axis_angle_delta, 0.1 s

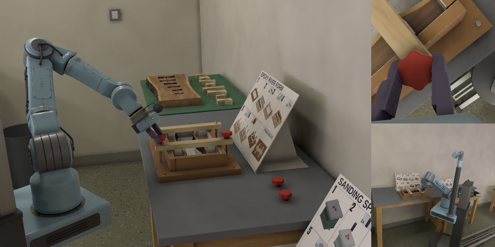R 439 -40 117, 27 -56 -79, -89 -45 1, 32. Base. Camera -559 -1313 693, 63 71 -31, 74 -67 -5

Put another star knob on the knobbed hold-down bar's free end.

position: 0.1 0.1 -0.1; rotation: 0.42 -0.23 0.88 0.1; gripper: 5.2
base: 0.0 0.0 0.0
